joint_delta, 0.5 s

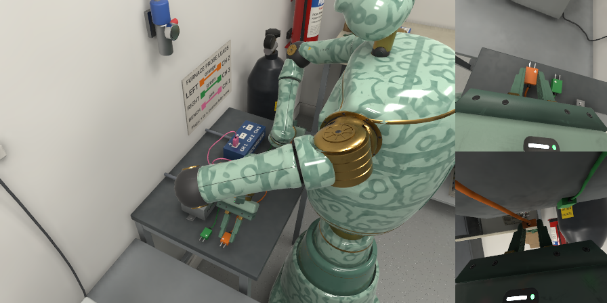R joints 76 20 -132 105 123 -144 68, 297 -297 824, 1 -87 -49, 100 3 -4, 24. L joints 77 27 -124 113 108 -132 61, 304 266 825, 1 70 -72, 100 3 4, 24. Torso joints 360. Base. Camera 14 775 1708, 35 -64 -68, -88 -47 -2

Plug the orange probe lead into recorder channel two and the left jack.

R561622642659451511191476 L572628595634434590600490 B500500500
